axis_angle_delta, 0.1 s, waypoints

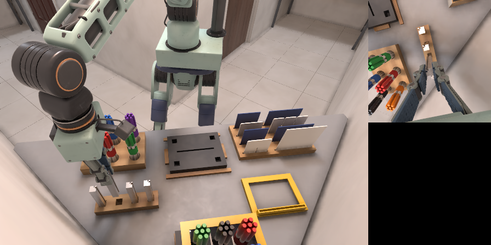R 659 -95 178, 1 0 -100, 96 27 1, 15. Base. Camera 887 119 625, -68 -9 -73, -13 99 0

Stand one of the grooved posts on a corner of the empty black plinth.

position: -2.5 3.7 7.0; rotation: 0.01 0.03 1.00 12.2; gripper: 0.0
base: -0.1 0.0 0.0
